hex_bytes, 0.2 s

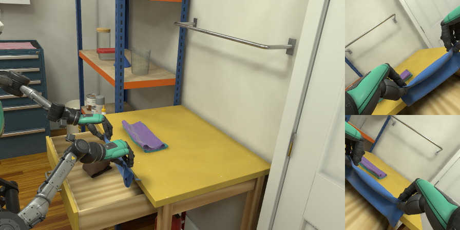R -127 576 942, 33 86 39, 65 -51 56, 0, tips 15 36 126, 21 51 126, 5 52 127, -13 47 122, -28 49 110. L -222 577 1116, 52 85 9, -82 52 -25, 0, tips 13 -36 125, 17 -50 125, 4 -52 126, -12 -47 122, -28 -49 110. Base. Camera 1515, 3 38 92, 100 -7 0

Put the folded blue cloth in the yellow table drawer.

86B7BA88E815807805FFF80080080080080080080080080080080080080080080078C87285B7DF7FE802FE8800800800800800800800800800800800800800800800800800800
